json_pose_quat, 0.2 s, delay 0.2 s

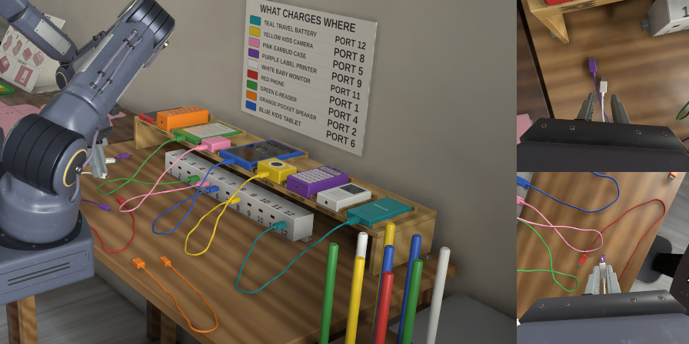R 335 124 98, 12 -23 -97, -89 -46 0, 11. L 494 404 69, 24 -8 -97, -31 -95 0, 30. Base. Camera -403 -1260 696, 62 70 -35, 76 -65 5
{"right": {"position": [0.335, 0.124, 0.098], "rotation": [0.068, 0.848, -0.514, 0.110], "gripper": 0.011}, "left": {"position": [0.494, 0.404, 0.069], "rotation": [0.021, 0.980, -0.153, 0.128], "gripper": 0.030}, "base": [0.000, 0.000, 0.000]}

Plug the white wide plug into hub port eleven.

{"right": {"position": [0.335, 0.125, 0.098], "gripper": 0.001}, "left": {"position": [0.482, 0.407, 0.057], "rotation": [0.021, 0.980, -0.151, 0.128]}}
